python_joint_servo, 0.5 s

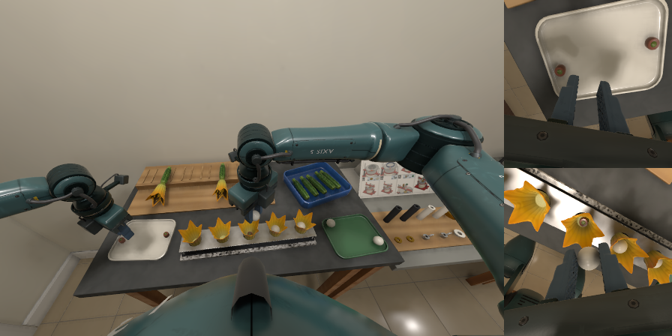R joints 89 18 -91 111 -91 89 46, 355 -4 153, 0 0 -100, 73 -68 0, 26. L joints 87 82 -105 121 -100 75 18, 346 364 71, 0 0 -100, -38 -92 0, 23. Torso joints 454. Base. Head 0 42. Camera 113 1 529, 74 0 -67, 0 -100 0
right.servo_j([1.557, 0.317, -1.583, 1.936, -1.586, 1.556, 0.800])
right.gripper.move(0.026)
left.servo_j([1.517, 1.430, -1.828, 2.103, -1.739, 1.312, 0.306])
left.gripper.move(0.023)
torso.move(0.454)
base.move(0.000, 0.000, 0.000)
head.move(-0.002, 0.734)

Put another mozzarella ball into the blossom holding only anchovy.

right.servo_j([1.520, 0.277, -1.615, 1.898, -1.637, 1.522, 0.804])
right.gripper.move(0.025)
left.servo_j([1.492, 1.471, -1.831, 2.051, -1.744, 1.279, 0.215])
